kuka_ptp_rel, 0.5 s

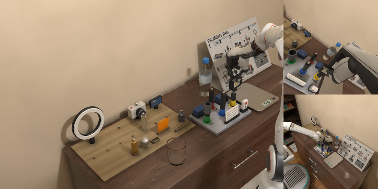R joints 47 14 99 27 53 -86, 556 -355 980, 3 0 -100, 100 1 4, 0, tips 22 51 174, 23 81 176, 10 64 89, -14 60 80, -31 59 72. Torso joints 442. Base. Camera -320 829 1862, 67 -49 -55, -62 -78 -7

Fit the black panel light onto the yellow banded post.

PTP_REL {A1 -0.04, A2 0.00, A3 0.30, A4 0.07, A5 -0.74, A6 2.03}
GRIP(0.0)
